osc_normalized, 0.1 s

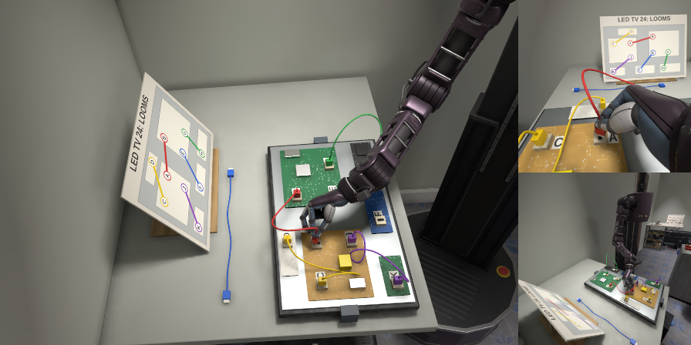R 504 -317 101, 65 14 -75, 21 -98 0, 3, tips 13 34 105, 14 43 105, 4 57 105, -8 36 47, -18 35 43. Base. Camera 1019 -71 1040, -50 -38 -78, -55 83 -6

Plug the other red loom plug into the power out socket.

[0.000, 0.000, 0.000, 0.000, 0.000, 0.000, 1.00, 0.000, 0.000, 0.000, 0.000, 0.000, 0.000, 0.000, 0.000, 0.000, 0.000, 0.000, 0.000, 0.000, 0.000, 0.000, 0.000, 0.000, 0.000]
